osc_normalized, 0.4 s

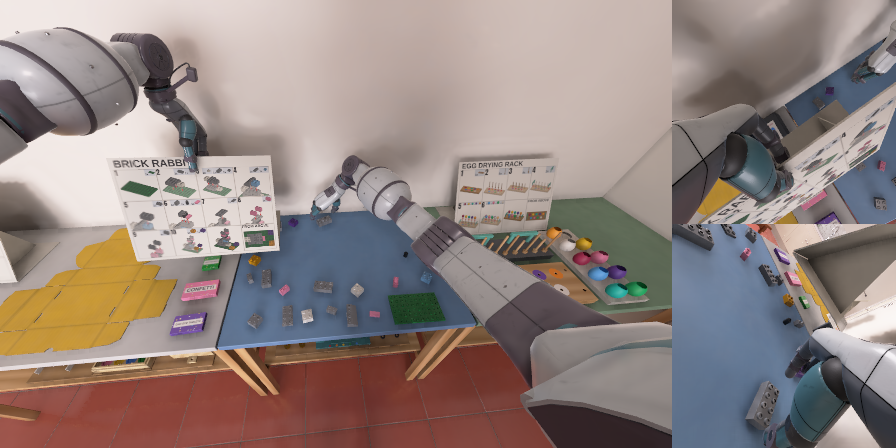R 900 -217 57, 36 6 -93, -18 98 0, 51, tips 22 9 153, 22 107 154, 8 54 93. L 849 162 384, -58 14 -80, -78 19 60, 0, tips 22 -49 152, 30 -67 153, 5 -65 154. Base. Camera 169 -27 711, 69 -23 -69, -32 -95 0

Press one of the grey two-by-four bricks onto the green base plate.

[0.008, -0.015, -0.015, -0.013, 0.005, 0.015, 0.13, 0.000, 0.000, 0.000, 0.000, 0.000, 0.000, 0.000, 0.000, 0.000, 0.000, 0.000, 0.000, 0.000, 0.000, 0.000, 0.99, 0.000, 0.000, 0.000, 0.000, 0.000, 0.000, 0.000, 0.000, 0.000, 0.000, 0.000, 0.000]
